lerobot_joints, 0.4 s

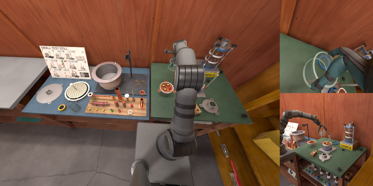R joints -8 34 -18 75 -11 39 36, 631 -78 175, 0 0 -100, 84 -54 0, 81, tips 13 -14 101, 19 92 103, 3 90 105. Torso joints 508. Base. Camera 10 163 667, 54 3 -84, 6 -100 0
{"j1.pos": -8.1, "j2.pos": 34.0, "j3.pos": -17.5, "j4.pos": 75.5, "j5.pos": -11.3, "j6.pos": 39.4, "j7.pos": 35.6, "grip.pos": 100, "thumb_x.pos": 13.1, "thumb_y.pos": -14.3, "thumb_z.pos": 100.9, "index_x.pos": 18.6, "index_y.pos": 92.2, "index_z.pos": 103.0, "middle_x.pos": 3.4, "middle_y.pos": 90.1, "middle_z.pos": 105.0, "t1.pos": 507.9, "forward.pos": 0.0, "left.pos": 0.0, "turn_left.pos": 0.0}

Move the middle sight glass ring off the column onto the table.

{"j1.pos": -12.4, "j2.pos": 44.7, "j3.pos": -19.4, "j4.pos": 76.8, "j5.pos": -12.9, "j6.pos": 29.0, "j7.pos": 44.0, "grip.pos": 97, "thumb_x.pos": 12.1, "thumb_y.pos": -9.3, "thumb_z.pos": 101.9, "index_x.pos": 17.4, "index_y.pos": 81.5, "index_z.pos": 106.4, "middle_x.pos": 3.5, "middle_y.pos": 83.8, "middle_z.pos": 105.7, "t1.pos": 508.0, "forward.pos": 0.0, "left.pos": 0.0, "turn_left.pos": 0.0}
